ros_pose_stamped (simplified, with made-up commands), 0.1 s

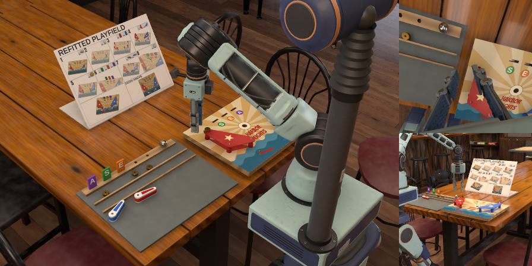R 528 -93 116, 0 0 -100, 48 -88 0, 33. Base. Camera -446 907 1154, 55 -57 -61, -72 -69 0
pose: {position: {x: 0.5282, y: -0.0934, z: 0.1165}, orientation: {x: -0.969, y: -0.248, z: 0.000, w: 0.001}}
gripper: {position: 0.0330}
base: {forward: 0.0000, left: 0.0000, turn_left: 0.000}

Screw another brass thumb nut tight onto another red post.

pose: {position: {x: 0.5350, y: -0.0619, z: 0.1169}, orientation: {x: -0.909, y: -0.416, z: 0.000, w: 0.000}}
base: {forward: -0.0001, left: 0.0001, turn_left: 0.000}
